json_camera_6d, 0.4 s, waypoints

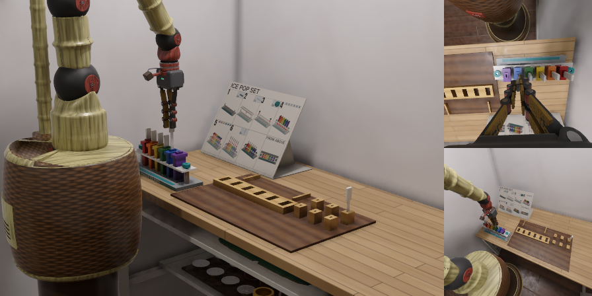R -169 -85 2320, 1 96 28, -60 -22 77, 7. Base. Camera 767, 0 -96 -28
{"arm": {"position": [-0.169, -0.085, 2.320], "rotation": [-0.802, 0.175, -0.572, -0.598, -0.216, 0.772], "gripper": 0.007}, "base": [0.000, 0.000, 0.000]}

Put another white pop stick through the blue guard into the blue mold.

{"arm": {"position": [-0.168, -0.041, 2.333], "rotation": [-0.802, 0.176, -0.571, -0.597, -0.216, 0.772], "gripper": 0.000}, "base": [0.000, 0.000, 0.000]}
